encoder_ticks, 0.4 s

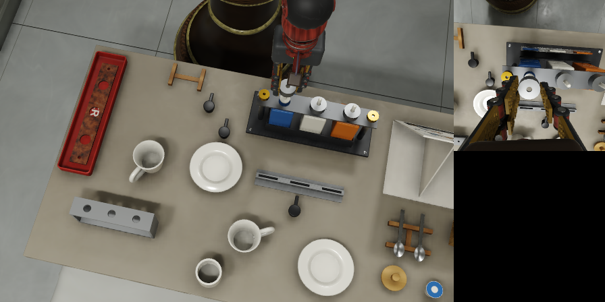R joints -43 15 31 88 0 45 -166, 457 395 207, 0 0 -100, -48 88 0, 34. Torso joints 255. Camera 965 582 1221, -29 -19 -94, -57 82 0
1560,2223,2399,3049,2046,2563,163,34,255

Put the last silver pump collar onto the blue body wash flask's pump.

1562,2228,2402,3047,2045,2557,163,28,255
